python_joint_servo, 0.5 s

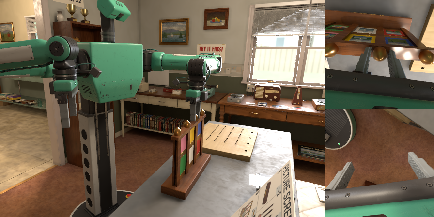R joints 101 81 -90 123 -83 98 -12, 436 -411 320, 0 0 -100, 82 -58 0, 110. L joints 89 27 -89 98 89 -91 -98, 580 65 253, 0 0 -100, -19 98 0, 35. Torso joints 722. Base. Camera 1106 -704 527, -66 71 -25, 73 68 1
right.servo_j([1.755, 1.421, -1.567, 2.153, -1.448, 1.708, -0.214])
right.gripper.move(0.110)
left.servo_j([1.557, 0.463, -1.549, 1.705, 1.555, -1.582, -1.704])
left.gripper.move(0.035)
torso.move(0.722)
base.move(0.000, 0.000, 0.000)

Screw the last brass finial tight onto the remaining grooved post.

left.servo_j([1.562, 0.461, -1.555, 1.698, 1.567, -1.580, -0.586])
